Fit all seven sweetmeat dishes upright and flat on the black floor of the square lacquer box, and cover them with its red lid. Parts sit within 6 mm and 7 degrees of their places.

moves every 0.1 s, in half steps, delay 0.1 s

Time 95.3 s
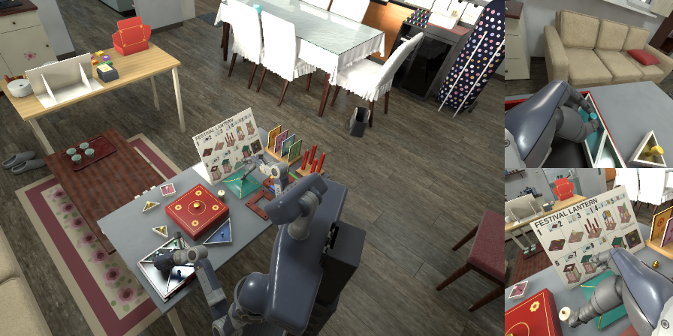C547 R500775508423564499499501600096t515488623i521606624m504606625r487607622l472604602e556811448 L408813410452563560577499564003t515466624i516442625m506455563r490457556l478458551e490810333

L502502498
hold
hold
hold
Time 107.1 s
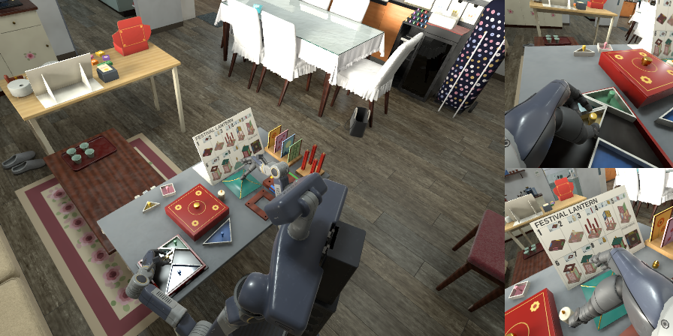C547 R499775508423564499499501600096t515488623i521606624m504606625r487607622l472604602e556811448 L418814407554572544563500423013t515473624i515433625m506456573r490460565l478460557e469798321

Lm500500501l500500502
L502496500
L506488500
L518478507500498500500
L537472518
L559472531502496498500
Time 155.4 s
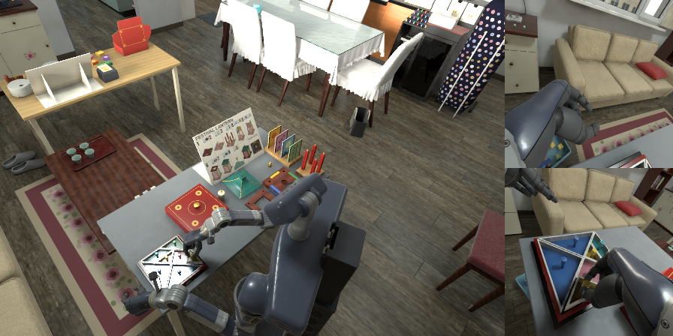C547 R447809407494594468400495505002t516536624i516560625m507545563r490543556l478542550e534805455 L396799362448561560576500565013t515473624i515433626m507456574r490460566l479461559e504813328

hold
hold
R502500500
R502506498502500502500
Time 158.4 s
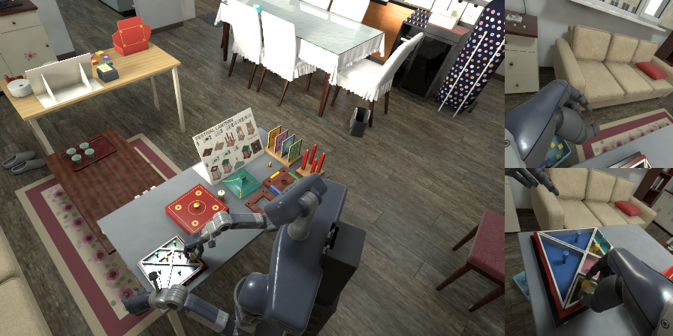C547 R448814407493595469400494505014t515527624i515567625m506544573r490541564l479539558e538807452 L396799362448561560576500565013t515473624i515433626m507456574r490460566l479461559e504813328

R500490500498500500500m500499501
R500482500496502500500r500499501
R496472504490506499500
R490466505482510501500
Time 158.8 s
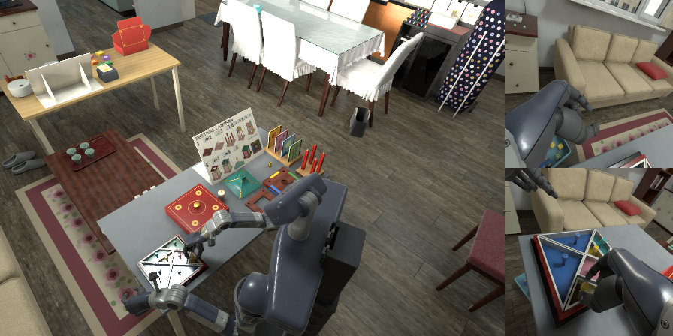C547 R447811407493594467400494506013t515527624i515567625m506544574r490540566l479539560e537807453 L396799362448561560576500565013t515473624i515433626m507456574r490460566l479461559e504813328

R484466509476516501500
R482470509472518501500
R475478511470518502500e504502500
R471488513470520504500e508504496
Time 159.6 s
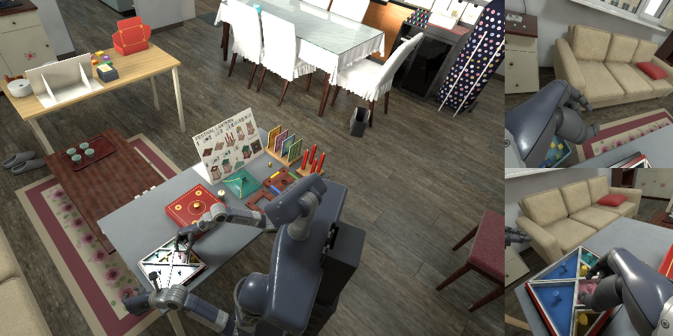C547 R435804410476573436406499534013t515527624i515567625m506543574r490540566l479539560e538808451 L396799362448561560576500565013t515473624i515433626m507456574r490460566l479461559e504813328

R488518505488508503500
R496512502494504502500
R500506500
hold
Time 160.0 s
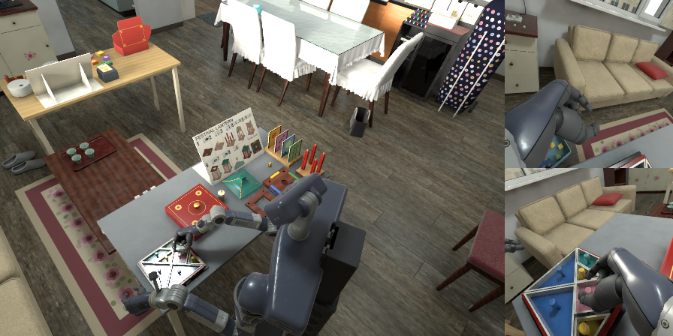C547 R433808411471567431408500539013t515527624i515567625m506543574r490540566l479539560e541810448 L396799362448561560576500565013t515473624i515433626m507456574r490460566l479461559e504813328

hold
R504506500502500502500
R504514500
R502520500
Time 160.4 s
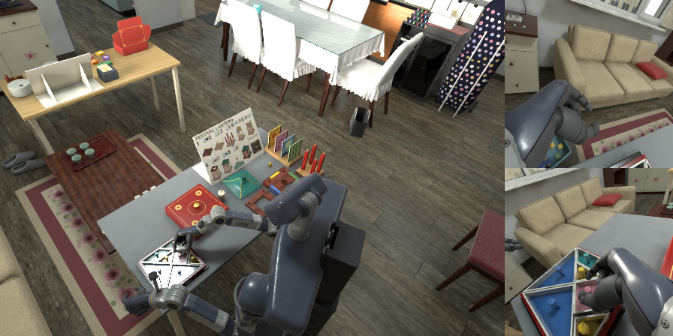C547 R433809411471567432408499539013t515527624i515567625m506543574r490540566l479539560e542810447 L396799362448561560576500565013t515473624i515433626m507456574r490460566l479461559e504813328

R502522500t500504500i500495500
R502520500t500505500
R502514500t500505500i500494500
Rt500505500i501494500
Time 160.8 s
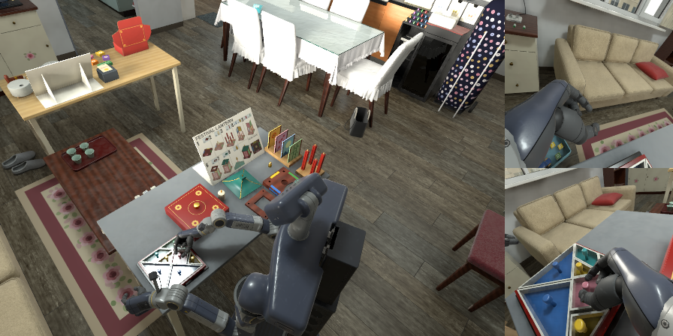C547 R433813411471567432408499539008t515531624i515563626m506543574r490540566l479539560e544811445 L396799362448561560576500565013t515473624i515433626m507456574r490460566l479461559e504813328

Rt500504500i501494500
Rt500504500i501494500
Rt500502499i500496499
Rt501507498i501492497m500500498r500501498l500501498
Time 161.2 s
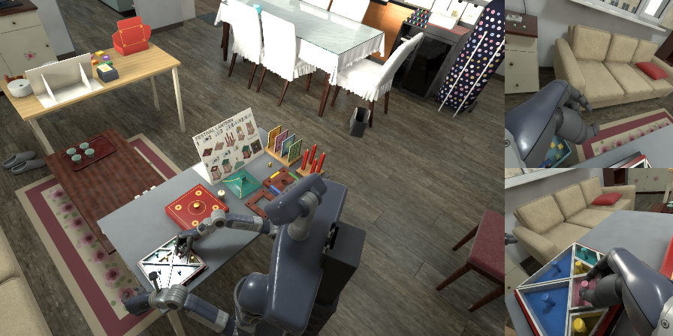C547 R433814411471567432408499539003t515533625i516559627m506543574r490540566l479539560e545811445 L396799362448561560576500565013t515473624i515433626m507456574r490460566l479461559e504813328

Rt501509497i502491496m500500497r500500497l501500497
Rt501511497i502490497l501501497
Rm500500497r500500497l501501497
R504498500m500500497r500500497
R506498502m500500497l500500498
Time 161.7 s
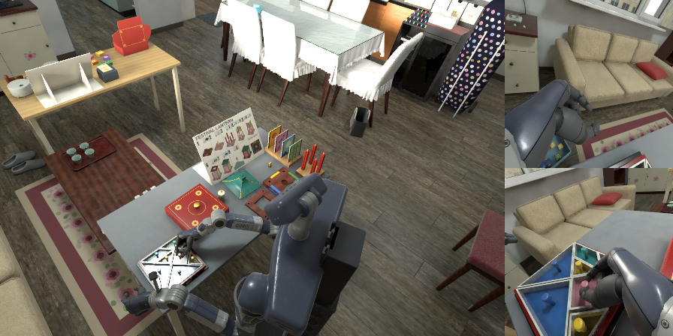C547 R433814411471567432408499539002t515534624i516558626m506544571r490540563l479540556e545811445 L396799362448561560576500565013t515473624i515433626m507456574r490460566l479461559e504813328

R506498502m500500497r500500497l500500498
R506498502
R506498502t501509497m500500497r500501497l500501498
R504498502
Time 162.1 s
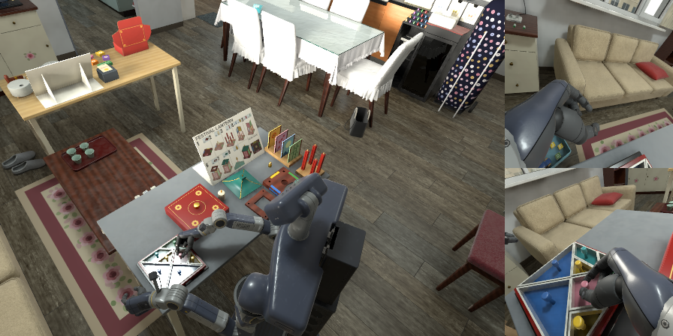C547 R434814411471567432408499539002t515534624i516558626m506544567r490540559l479540554e545811445 L396799362448561560576500565013t515473624i515433626m507456574r490460566l479461559e504813328

Rm500500497r500501498l500501498
hold
hold
R502498502m500501498r500501499l500501499
R502498504
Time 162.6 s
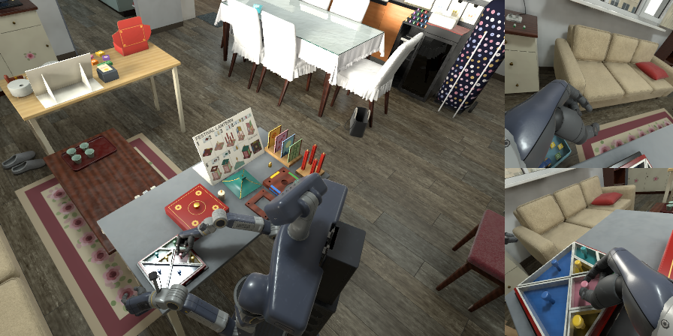C547 R434814412471567432408499539002t515534624i516558626m507544564r490541557l478541552e546811444 L396799362448561560576500565013t515473624i515433626m507456574r490460566l479461559e504813328

hold
R502500504r499501499
R502500504
hold
hold
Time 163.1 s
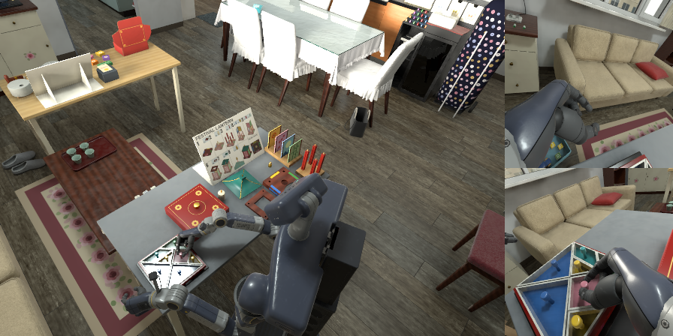C547 R434814412471567432408499539004t516533624i516558626m507545562r490543556l478542551e546811445 L396799362448561560576500565013t515473624i515433626m507456574r490460566l479461559e504813328

Rt500505499i500496499
Rt500501500i500501500
Rt500499500i500502500
Rt500497500i500503500
R502498502t500496500i500504500
Rt499494500i499508500m500500502r500499502l500499501
Rt499497500m500497504r500498506l501498505
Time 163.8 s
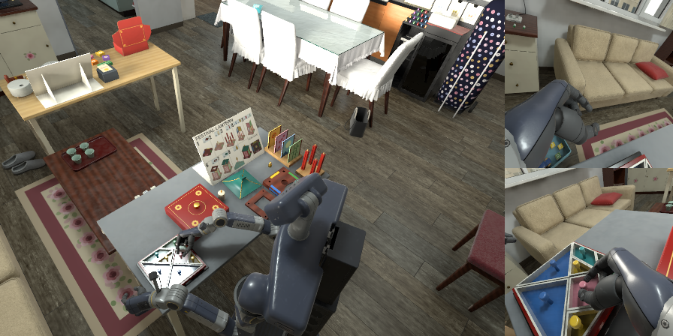C547 R434814413471567432408499539008t516530625i516561626m507545562r490543556l478542551e546811445 L396799362448561560576500565013t515473624i515433626m507456574r490460566l479461559e504813328

Ri499504500m500499507r500499505l500499503
Rm500500504r500499503l501498505
Rm500500503r500500502l500500503
Ri500499499m500501504
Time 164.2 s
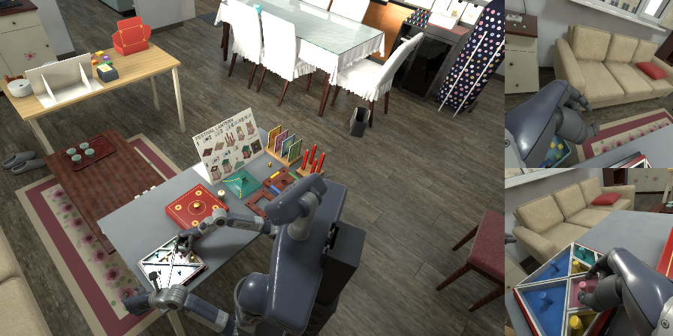C547 R434814413471567432408499539014t515527625i516567626m507543568r490541561l478541554e546811445 L396799362448561560576500565013t515473624i515433626m507456574r490460566l479461559e504813328

Rr500500502l500500502
Rm500501504r500500502
Rr500500502
Rr500500502l501500501
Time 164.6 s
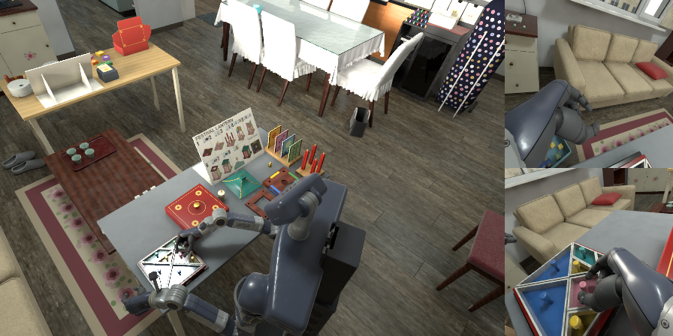C547 R434814413471567432408499539014t515527625i516566625m507544573r490541563l478540558e546811445 L396799362448561560576500565013t515473624i515433626m507456574r490460566l479461559e504813328

R502494502t500492499i500509500m499500501r500500502
R504486504500502500500
R505472514500506502500t500493500i499508500l500499501
R508460530500510502500r500500501
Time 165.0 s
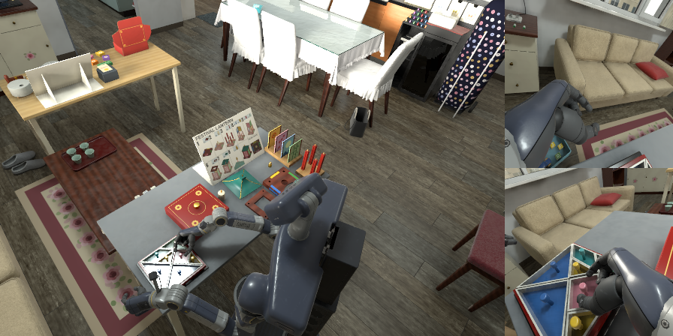C547 R434812413470567432408499540024t515520624i516574625m506544574r490541565l479540559e545811445 L396799362448561560576500565013t515473624i515433626m507456574r490460566l479461559e504813328

R513450551498514500500
R517446565498518500500
R518450577498520500500
R518460581498520502500
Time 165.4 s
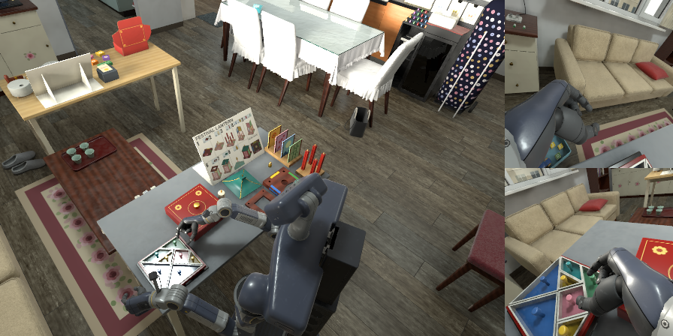C547 R436801425462566435414499550026t515519625i515575625m506544574r490540566l478539560e546811446 L396799362448561560576500565013t515473624i515433626m507456574r490460566l479461559e504813328

R520474585498522502500
R522488589498522500500e516500505
R521498591498520500500e516500505
R521502593498520502500e514502499
